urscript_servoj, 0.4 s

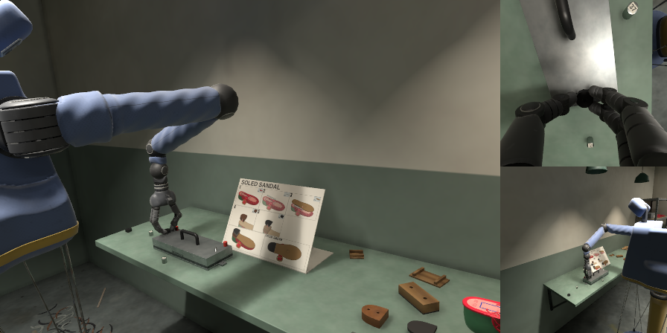R joints 94 14 -115 109 -67 -4 23, 631 47 75, 0 0 -100, -94 34 0, 18, tips 0 -22 177, 15 18 178, -15 19 178. Torso joints 801. Base. Camera -291 -1168 620, 77 61 -20, 60 -79 -8
servoj([1.6391, 0.2519, -1.9996, 1.8972, -1.1616, -0.0729, 0.3947])
rq_move(224)
set_thumb([0.000, -0.022, 0.177])
set_index([0.015, 0.018, 0.178])
set_middle([-0.015, 0.019, 0.178])
set_torso([0.801])
set_base([0.000, 0.000, 0.0000])

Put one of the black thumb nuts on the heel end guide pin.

servoj([1.5827, 0.2728, -1.9296, 1.8903, -1.2351, -0.0986, 1.1798])
rq_move(249)
set_thumb([0.000, -0.008, 0.172])
set_index([0.015, 0.010, 0.175])
set_middle([-0.015, 0.007, 0.174])
set_base([0.000, 0.000, -0.0003])
